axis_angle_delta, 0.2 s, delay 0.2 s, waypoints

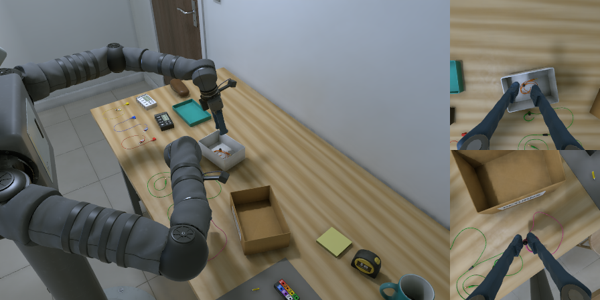R 470 -176 76, 16 -7 -99, -39 -92 0, 10. L 674 153 120, 21 -1 -98, -5 -100 0, 27. Camera 259 -847 917, 30 70 -64, 91 -42 -4

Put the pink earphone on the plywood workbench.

right position: 0.4 -0.1 -3.3; rotation: -0.16 -0.97 0.18 1.1; gripper: 0.0
left position: 0.0 0.0 0.0; rotation: -0.14 0.95 0.29 0.2
